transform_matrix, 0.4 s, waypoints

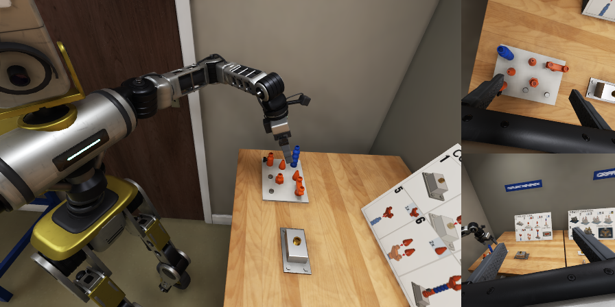R 237 -291 507, 82 56 -10, 57 -82 9, 110. L 433 405 162, 32 12 -94, 41 -91 2, 110. Base. Camera 555 -197 624, -36 68 -64, 89 46 -1
right matrix: 0.032 0.569 0.822 0.237 0.133 -0.817 0.561 -0.291 0.991 0.091 -0.101 0.507; gripper: 0.110
left matrix: 0.856 0.406 0.318 0.433 0.389 -0.913 0.120 0.405 0.339 0.021 -0.940 0.162; gripper: 0.110
base: 0.000 0.000 0.000

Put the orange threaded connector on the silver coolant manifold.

right matrix: 0.032 0.569 0.822 0.236 0.133 -0.817 0.560 -0.292 0.991 0.091 -0.101 0.507
left matrix: 0.837 0.454 0.305 0.427 0.428 -0.891 0.151 0.415 0.340 0.004 -0.940 0.157
